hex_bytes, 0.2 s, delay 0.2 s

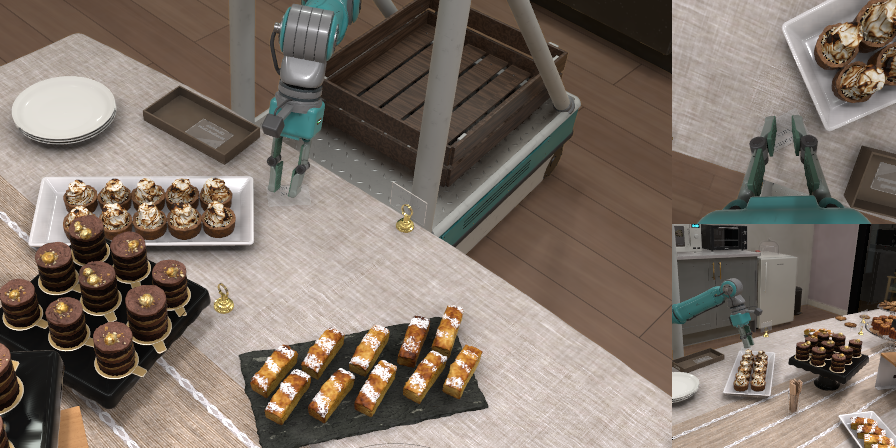R -22 1043 1139, -12 94 -33, -94 0 33, 20. Camera 1828, 4 70 71, 100 -5 0

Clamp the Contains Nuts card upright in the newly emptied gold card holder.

7FE8047FD7FC7FE7F8CAA
